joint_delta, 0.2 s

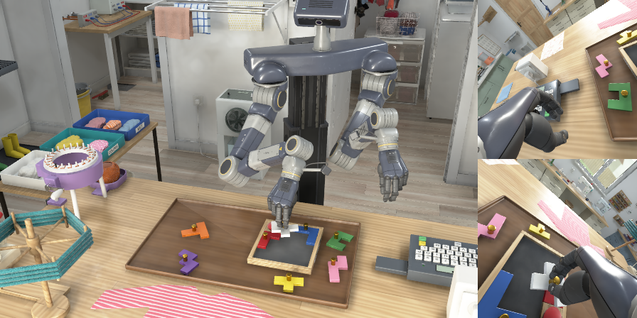R joints 47 45 -65 107 6 -107 59, 502 -280 84, 1 -8 -100, 78 -63 6, 4, tips 16 36 124, 24 55 125, 7 54 126, -10 42 56, -22 42 51. L joints -51 49 37 100 -32 -98 -9, 522 40 149, 0 0 -100, -99 11 0, 28, tips 15 -25 125, 23 -68 125, 6 -68 125, -10 -40 66, -21 -39 59. Torso joints 624. Base. Camera 1776 -676 999, -87 18 -46, 21 98 -3

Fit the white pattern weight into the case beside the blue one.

R452595406482578418716496t500512496i498493497m499494497r500500500l500500500 L499500499500499500501501t500500500i500500500m500500500r500500500l500500500 B500500500
